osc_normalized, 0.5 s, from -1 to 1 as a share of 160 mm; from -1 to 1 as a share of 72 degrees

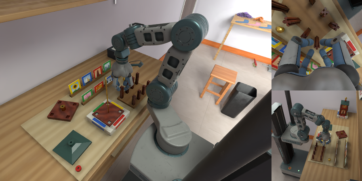R 424 -80 115, 0 0 -100, -6 100 0, 34, tips 0 -27 157, 26 0 157, 0 26 157, -26 0 157. Base. Camera 31 381 655, 40 -61 -68, -80 -60 8

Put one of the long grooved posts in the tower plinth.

[-0.001, 0.000, -0.033, 0.000, 0.000, 0.000, 0.70, 0.000, 0.030, 0.001, -0.032, 0.000, 0.000, 0.000, -0.032, 0.000, 0.032, 0.000, 0.000, 0.000, 0.000, 0.000]
